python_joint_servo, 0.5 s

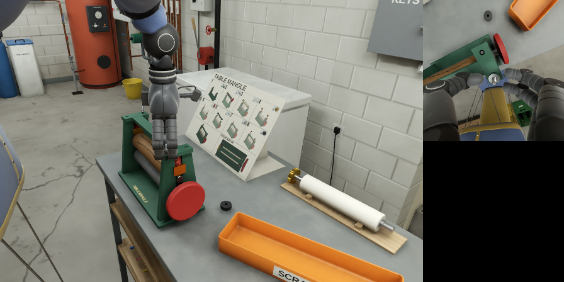R joints 131 31 -112 130 -68 26 -70, 554 -88 219, 0 0 -100, -21 -98 0, 36, tips 0 -29 158, 15 29 160, -15 30 160. Torso joints 640. Camera 447 -744 581, 29 84 -45, 95 -31 2
arm.servo_j([2.281, 0.538, -1.960, 2.277, -1.179, 0.454, -1.224])
arm.gripper.move(0.036)
arm.move_thumb(0.000, -0.029, 0.158)
arm.move_index(0.015, 0.029, 0.160)
arm.move_middle(-0.015, 0.030, 0.160)
torso.move(0.640)

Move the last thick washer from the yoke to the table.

arm.servo_j([2.280, 0.538, -1.960, 2.278, -1.179, 0.453, -1.223])
arm.gripper.move(0.025)
arm.move_thumb(0.000, -0.026, 0.158)
arm.move_index(0.015, 0.020, 0.160)
arm.move_middle(-0.015, 0.022, 0.160)
